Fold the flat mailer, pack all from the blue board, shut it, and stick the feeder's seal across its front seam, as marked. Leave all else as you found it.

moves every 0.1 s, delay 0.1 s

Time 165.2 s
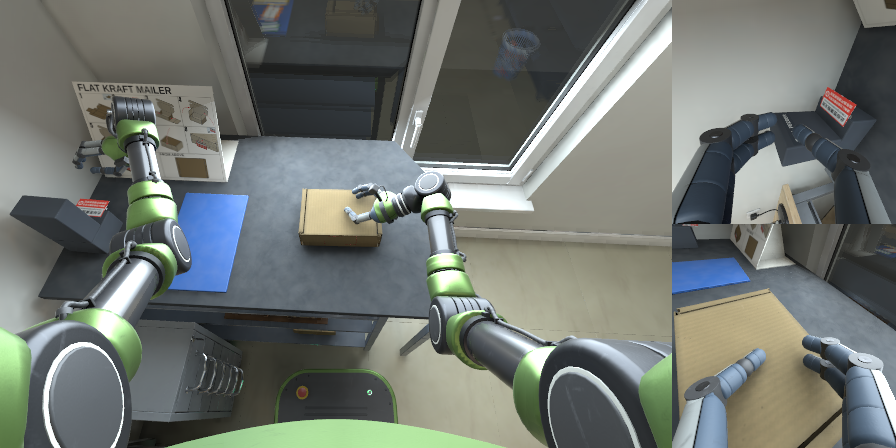C560 R507693378431552550549483585040t500471646i512528647m488528646e550648280 L337658383407534490534594504017t500518646i512484646m488483647e414627307 E500560

Re499524495 L500521500e500521501
Re499527496 L501523500e500524501
Re499529496 L501526500e500526501
Re499530497 L501527500e500527501
Re499530497 L501529500e500528501
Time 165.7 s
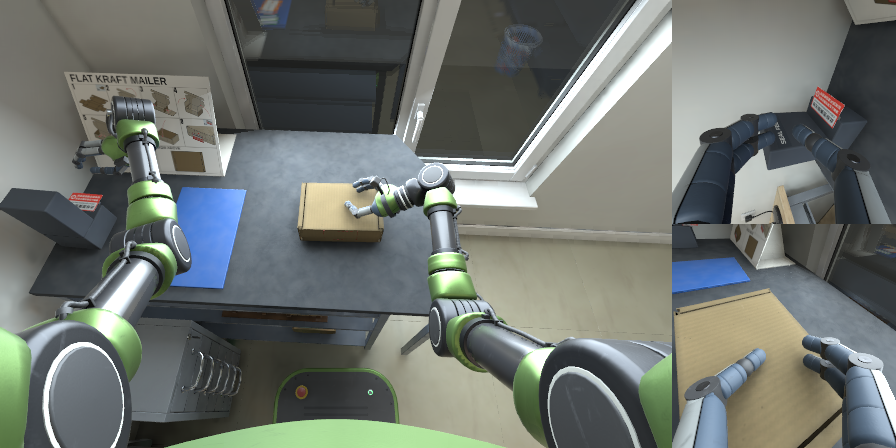C560 R507685378431552550549483585040t500471646i512528647m488528646e550649279 L337657383407534490534594504017t500518646i512484646m488483647e414627307 E500560

Re499530498 L500530500e500528501
Re499530499 L500530500e500528501
Re499530499 L500530499e500528501
Re499529500 L500530499e500528501
Re499529501 L501530499e500528501
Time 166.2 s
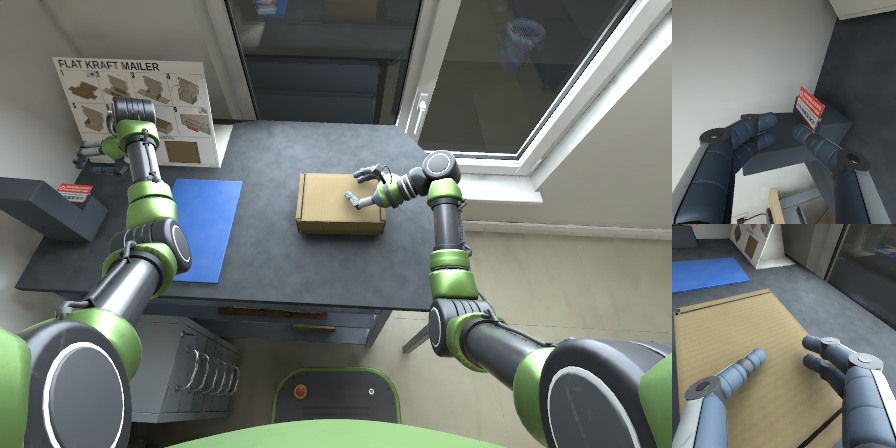C560 R507674378431552550549483585040t500471646i512528647m488528646e550649279 L337658383407534490534594504017t500518646i512484646m488483647e414627307 E500560

Re499528501 L501529500e500528501
R499509498e499528502 L501527500e500528501
Rt500489501e499527502 L501524500e500527501
R499510498e499525502 L501521500e500524501
Re499521502 L500518500e500520501
